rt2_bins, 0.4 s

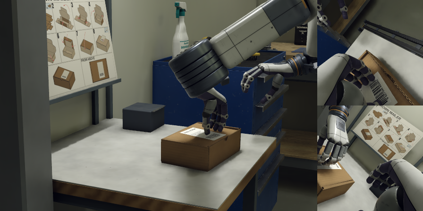R 312 -177 161, 47 25 -85, 75 40 53, 52, tips 15 13 125, 21 81 125, 4 81 126, -13 81 122, -27 83 109. L 381 23 90, 4 -1 -100, 32 95 0, 37, tips 15 -21 124, 21 -73 125, 4 -73 125, -13 -73 122, -27 -75 109. Base. Camera -64 1410 477, 40 -89 -22, -91 -41 1

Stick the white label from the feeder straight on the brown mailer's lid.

0 128 128 128 128 128 128 117 128 128 128 128 128 128 128 128 128 128 128 128 128 128 128 128 129 127 128 128 128 159 128 128 128 128 128 128 128 128 128 128 128 128 128 128 128 128 128 128
